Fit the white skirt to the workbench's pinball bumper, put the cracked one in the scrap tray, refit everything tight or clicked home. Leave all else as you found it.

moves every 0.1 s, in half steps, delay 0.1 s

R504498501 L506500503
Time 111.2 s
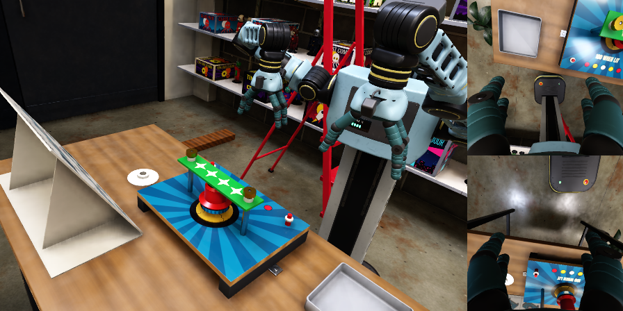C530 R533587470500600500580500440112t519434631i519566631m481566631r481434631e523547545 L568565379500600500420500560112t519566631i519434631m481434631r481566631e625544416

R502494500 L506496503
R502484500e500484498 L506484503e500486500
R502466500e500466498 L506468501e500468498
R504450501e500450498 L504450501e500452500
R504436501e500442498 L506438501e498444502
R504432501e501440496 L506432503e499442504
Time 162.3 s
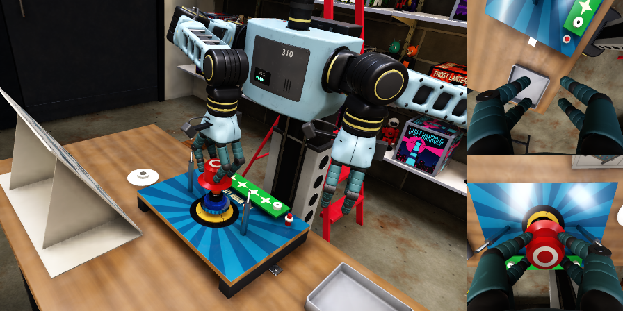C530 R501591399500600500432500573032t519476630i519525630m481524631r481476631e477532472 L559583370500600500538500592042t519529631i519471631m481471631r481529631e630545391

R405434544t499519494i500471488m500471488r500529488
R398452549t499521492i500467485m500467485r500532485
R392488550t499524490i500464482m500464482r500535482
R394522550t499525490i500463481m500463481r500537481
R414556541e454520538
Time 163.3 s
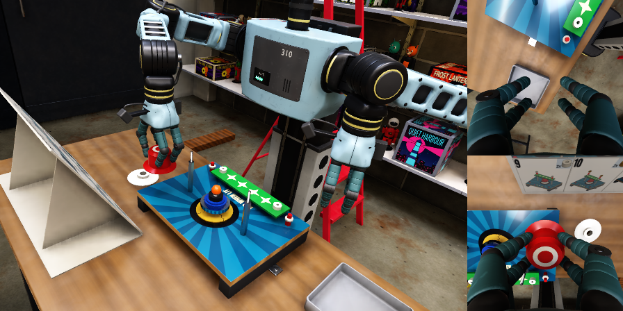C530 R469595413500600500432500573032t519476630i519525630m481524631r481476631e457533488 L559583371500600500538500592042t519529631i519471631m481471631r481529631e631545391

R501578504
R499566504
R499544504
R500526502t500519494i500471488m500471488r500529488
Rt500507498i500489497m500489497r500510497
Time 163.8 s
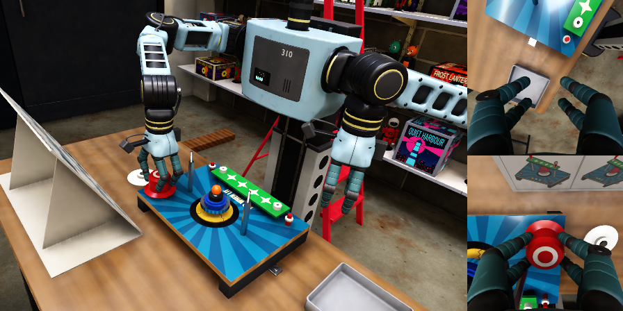C530 R469611413500600500432500573032t519476630i519524630m481524630r481476630e456540487 L559583371500600500538500592042t519529631i519471631m481471631r481529631e631545391

Rt500499500i500501500m500501500r500499500
Rt499497500i500503500m500503500r500497500
Rt500495500i500505500m500505500r500495500
Rt499490500i500509500m500509500r500490500
R501500504t500491500i500509500m500510500r500490500
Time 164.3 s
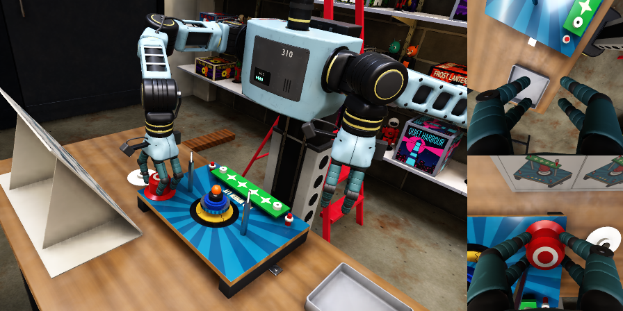C530 R469613413500600500432500573039t519473630i519528631m481528631r481473631e456541486 L559583371500600500538500592042t519529631i519471631m481471631r481529631e630545391

Rt500495500i500505500m500506500r500494500
hold
R499496504
R500488502
R500478502
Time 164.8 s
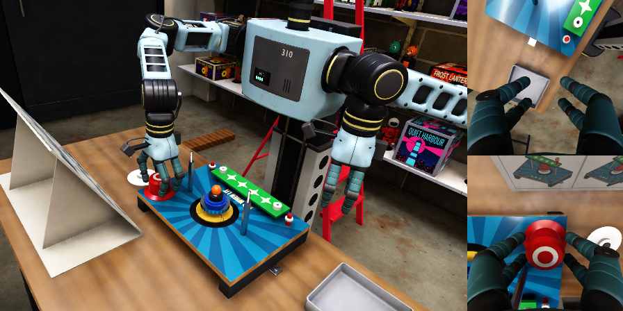C530 R470613413500600500432500573054t519465630i519535631m481535631r481465631e456541487 L559583371500600500538500592042t519529631i519471631m481471631r481529631e631545391

R502460502
R501442504
R504414503
R508394501t500506501i500494501m500494501r500506501
R533392492t500512501i500488501m500488501r500512501
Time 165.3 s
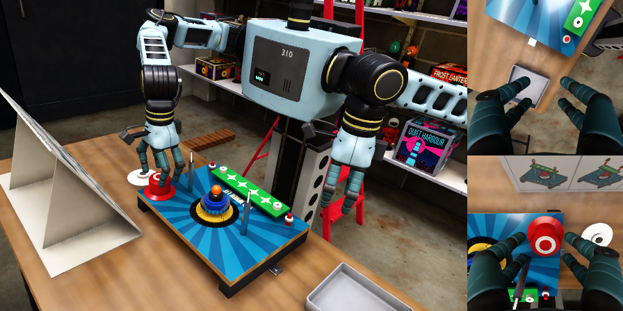C530 R470604413500600500432500573054t519465630i519535631m481535631r481465631e456537488 L559583371500600500538500592042t519529631i519471631m481471631r481529631e631545391

R563404482t500508500i500492500m500492500r500508500
R597432473t500507499i500488498m500488498r500512498
R615458467t500503500i500496500m500496500r500504500 L502498502
R626492465t500509498i500487497m500487497r500513497
R624520464t499500500i500500501m500500501r500500501
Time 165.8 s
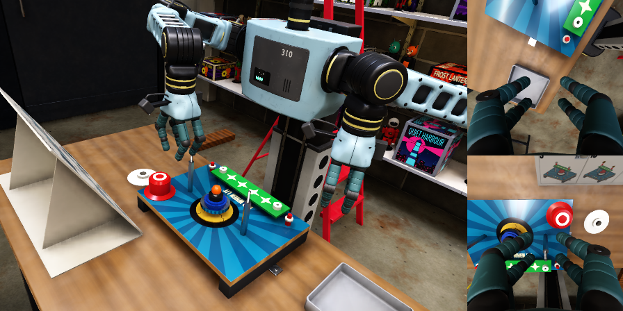C530 R484585408500600500432500573030t519476631i519522630m481523630r481477630e463529482 L559583371500600500538500592042t519529631i519471631m481471631r481529631e631545391

R609552470i500502501
R588574476t500497501
R558578486
R531570494e523526483
R512544502i500501500m500501500r500499500e509516491
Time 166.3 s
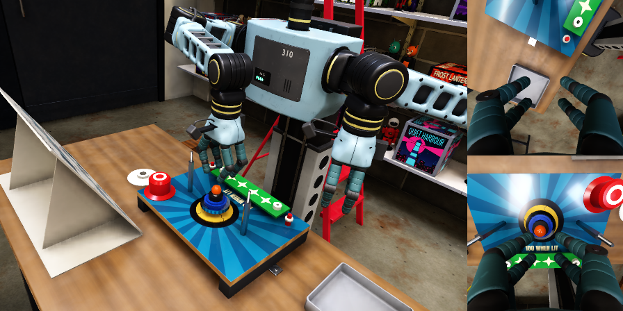C530 R505596402500600501432499573029t519477631i519522631m481522631r481478631e476534472 L559583371500600500538500592042t519529631i519471631m481471631r481529631e630545391

R504522503
hold
hold
hold
R497504504
R495508503
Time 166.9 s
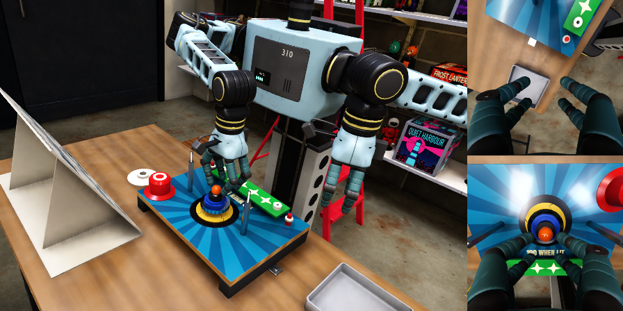C530 R507601401500600500432500573029t519477631i519523631m481523631r481477631e477536471 L559583371500600500538500592042t519529631i519471631m481471631r481529631e630545391

R495510503
R497508504t500506500i500494500m500493500r500507500
Rt500504500i500496499m500496499r500504499
Rt500510497i500484495m500484495r500516495
Rt500505500i500495500m500495500r500505500
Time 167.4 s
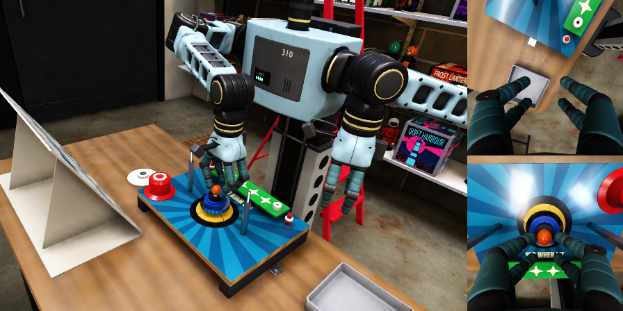C530 R507603401500600500432500573023t519481631i519520631m481519631r481481631e477537471 L559583371500600500538500592042t519529631i519471631m481471631r481529631e630545391

Rt500499501i500500501m500497501r500503501
Ri500503501m500500502r500500502
Rt500506498i500491497m500494498r500506498
Rt500516493i500477490m500480490r500520490
Rt500524488i500466481m500470481r500530481
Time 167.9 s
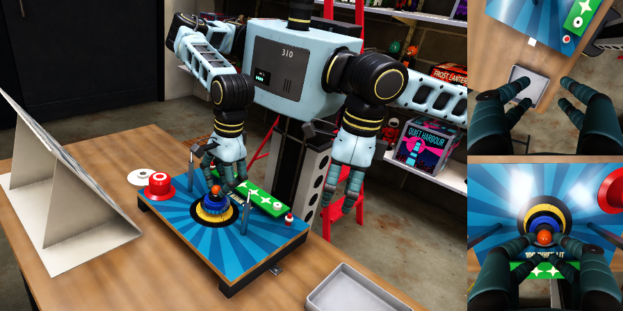C530 R507603401500600500432500573017t519482631i519516631m481510630r481490630e477537471 L559583371500600500538500592042t519529631i519471631m481471631r481529631e630545391

Rt500524488i500466479m500473482r500526482
R501498504t500524488i500465479r500525483
hold
R501496504t499518492i500472485m500482489r500518489
R499490504t499512496i500480491m500490495r500510495
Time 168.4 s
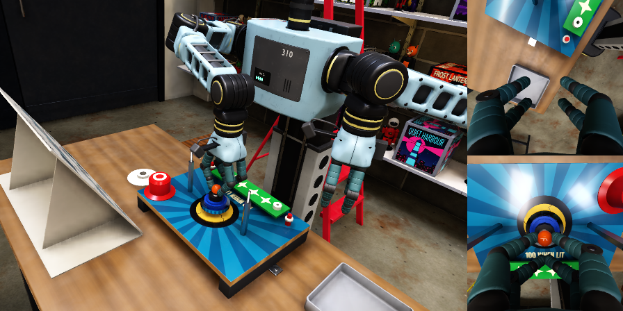C530 R507603401500600500432500573014t519484630i519515630m481505627r481495627e477537471 L559583371500600500538500592042t519529631i519471631m481471631r481529631e630545391

R499480504t500510497i500483493m500493497r500508497
R501468504
R501466504m500492496
hold
R500490502
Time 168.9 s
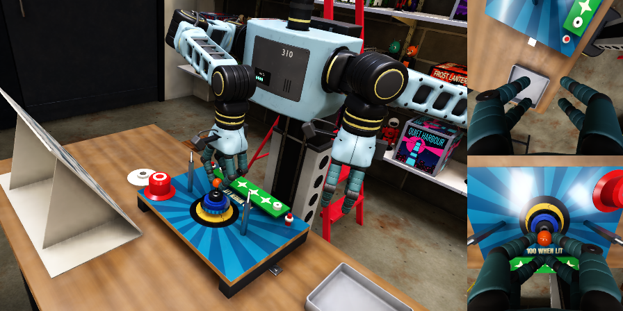C530 R507598401500600500432500573016t519483631i519515630m481506628r481494628e477535472 L559582371500600500538500592042t519529631i519471631m481471631r481529631e630545391

hold
hold
hold
R496480512 L482498512500508500500
R489460523i500484493m500493496r500508496 L463500519500520500500
R473444549 L431500533500536500500
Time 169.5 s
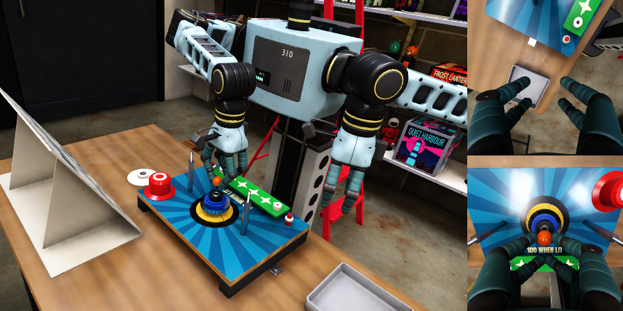C530 R507597401500600500432500573016t519483631i519515630m481506628r481494628e476534472 L558583371500600500539500592042t519529631i519471631m481471631r481529631e630545390

R458442575t500512496i500483493m500491496 L406500542500548500500
R444442597t500514495i500480491m500488494r500512494 L388500549500556500500e408474451
R439446611t500516494i500477489m500485492r500514492 L382502553500560502500e397468456
R435454620t499518493i500474487m500483490r500517490 L384504555500562502500e394474461
R435466624t499519491i500471484m500480488r500520488 L384510553500562502500e387478469
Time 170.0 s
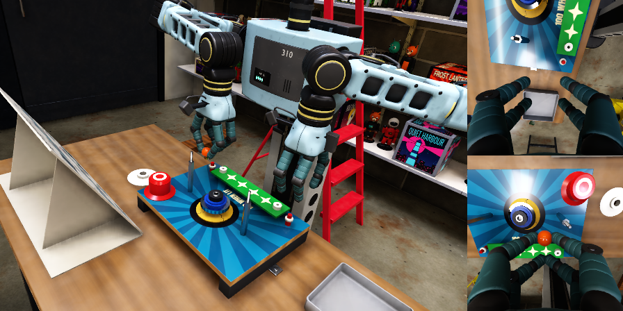C530 R498586416500600499432501573015t519484630i519515631m481506628r481494628e462526485 L539583379501600501568499574042t519529631i519471631m481471631r481529631e614540381

R432478626t500521490i500468482m500478486r500522486 L386524553500560502500
R430488628 L388538549500558502500
R428492627 L397554547500556502500
R428492627e458506634 L405564544500550502500
R430494628e469510637 L429572535500538502500
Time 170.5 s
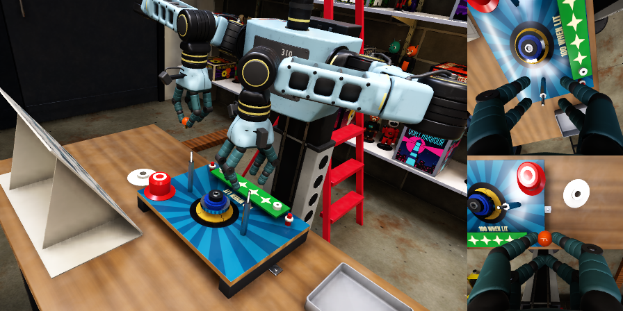C530 R483581442500600499432501573014t519485630i519515630m481505628r481495628e447523510 L515589389501600500593499538042t519529631i519471631m481471631r481529631e589538376

R432492628 L452576524499526504500
R432494628 L476570513499514504500
R432492628 L491560505
R430494628 L500540500
R430494628 L502524500t500494500i500505500m500506500r500494500
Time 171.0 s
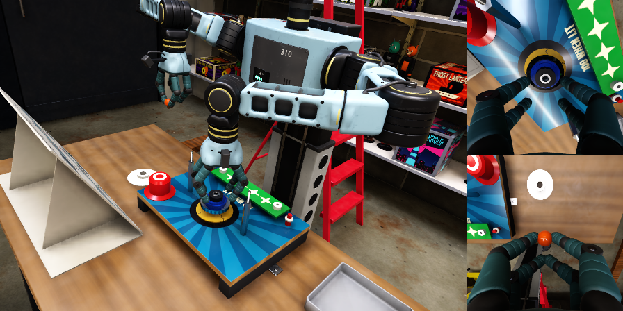C530 R468579469500600499432501573014t519485630i519515630m481505628r481495628e443527542 L504604394501600500598499519042t519529631i519471631m481471631r481529631e578543376

R430494626 Lt500488500i500511500m500512500r500488500
R432494626 Lt500488500i500511500m500512500r500488500
R432494626504502501500 Lt500499499i500502499m500502499r500498499
R430494626 Lt500493497i500511496m500509496r500491496
R430494626 Lt500484493i500524489m500519490r500481490
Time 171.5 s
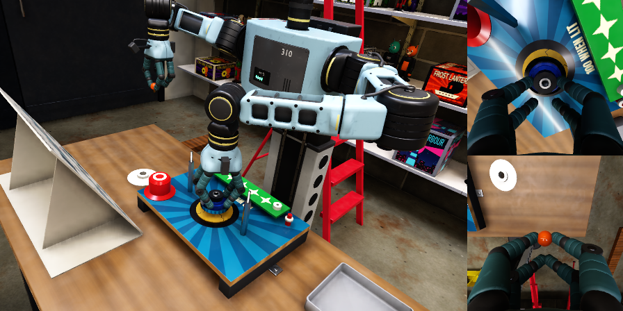C530 R453578495500600499432501573014t519485630i519515630m481505628r481495628e452539571 L504607394500600500598500519031t519523632i519477632m481482631r481518631e578544376

R433494622e569550570 Lt500479491i500530486m500526487r500474487
R446496604e556544550 Lm500519490r500481490
R459496579e540534534 Lt500476491i500532485m500515493r500485493
R475498547
Lt499477491
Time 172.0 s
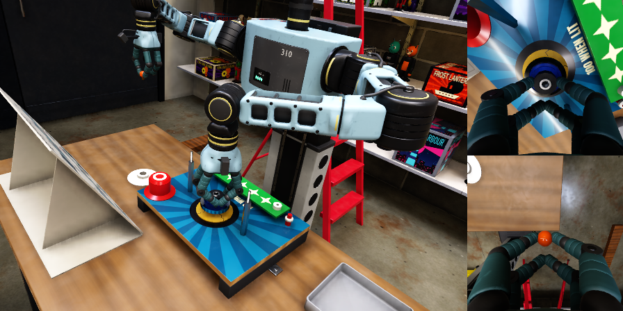C530 R440577519500600499433501574014t519485630i519515630m481505628r481495628e465550585 L504607394500600500598500519027t519522630i519479630m481495625r481505625e578545376

hold
Rt499515495i500475488m500485492r500514492
Rt499508497i500484493m500494497r500506497
hold
Rt500509497
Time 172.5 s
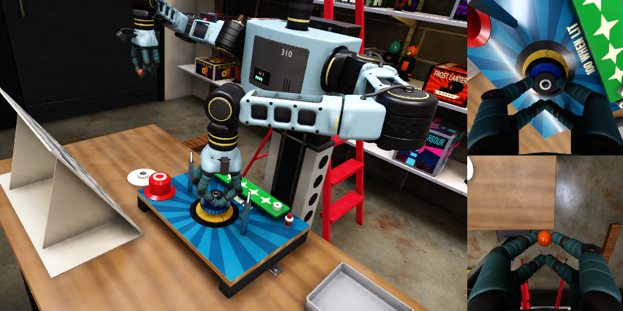C530 R438577522500600500433500574015t518484631i519515630m481506628r481494628e467551586 L504607394500600500598500519027t518522630i519479630m481495626r481505626e578545376

R502498498
R503498494
hold
hold
hold
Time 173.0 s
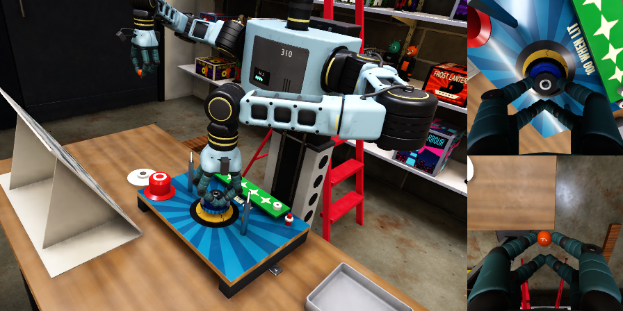C530 R438577521500600500433500574016t518483631i519515630m481506628r481494628e466550586 L504607394500600500598500519027t518522630i519479630m481495626r481505626e578545376

L504498499500492500500
L504498499500480500500
L508498499500462500500
L510498501500442500500e508492499
L515498506500410500500
L519498511500380500500
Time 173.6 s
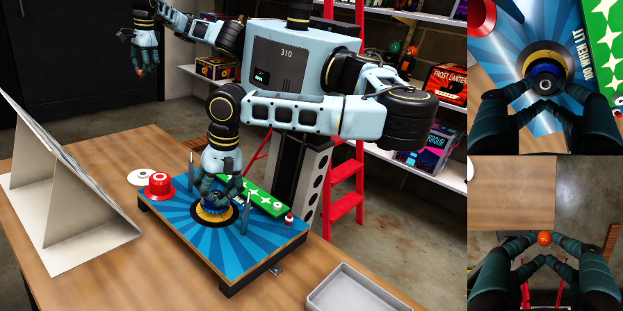C530 R438577521500600500433500574016t518483631i519515630m481506628r481494628e466550586 L505607394500600500593500537027t518522630i519479630m481495626r481505626e579544376

L518498515500358500500
L516498518500350500500
L511498522500350500500
L507498523500350500500e494494501
L503498525500350500500
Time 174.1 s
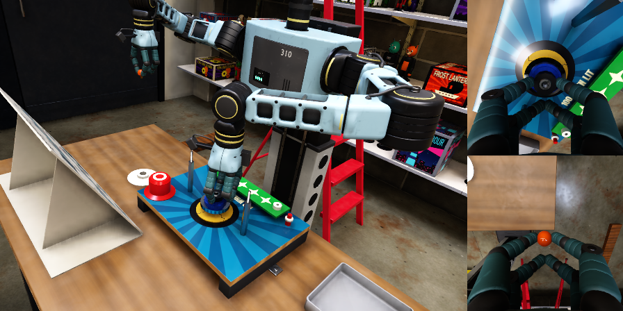C530 R438577521500600500433500574016t518483631i519515630m481506628r481494628e466550586 L507607397500600500521500598027t518521630i519478630m481495626r481505626e581544376

L497498524500350500500
L491498523500350500500t501478492i499533484
L487498520500350502500
L484498516500350502500
L482498512500350502500e475498505
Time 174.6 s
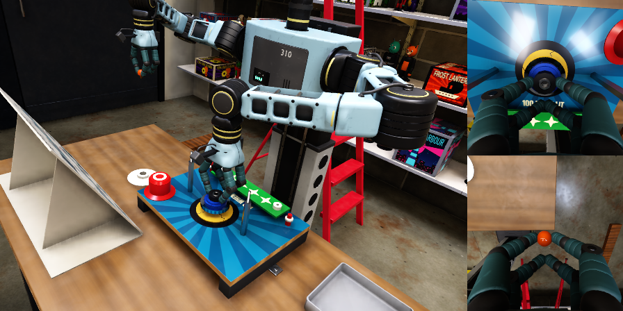C530 R438577521500600500433500574016t518483631i519515630m481506628r481494628e466550586 L506607401500600499422501562027t519521630i519478631m481495626r481505626e578544376

L479498507502350500500e475494505
L480498501502350500500
L480498497500350500500
L481500493500350502500i499534483
L484500488500350502500i499533483
